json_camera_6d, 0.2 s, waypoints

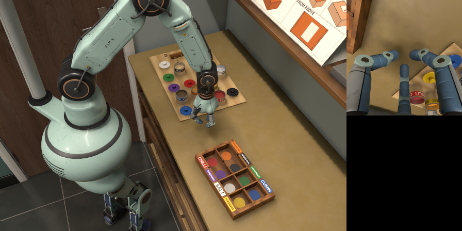R 130 23 1315, 6 66 74, -41 -66 62, 23, tips 0 -20 146, 16 10 147, -16 10 146. Base. Camera 1090, -4 -66 -75
{"arm": {"position": [0.130, 0.023, 1.315], "rotation": [-0.910, 0.342, -0.235, -0.411, -0.664, 0.624], "gripper": 0.023, "thumb": [0.000, -0.020, 0.146], "index": [0.016, 0.010, 0.147], "middle": [-0.016, 0.010, 0.146]}, "base": [0.000, 0.000, 0.000]}

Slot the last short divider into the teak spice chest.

{"arm": {"position": [0.118, -0.016, 1.349], "rotation": [-0.913, 0.336, -0.229, -0.403, -0.667, 0.627], "gripper": 0.023, "thumb": [0.000, -0.020, 0.147], "index": [0.016, 0.010, 0.146], "middle": [-0.016, 0.009, 0.146]}, "base": [0.000, 0.000, 0.000]}
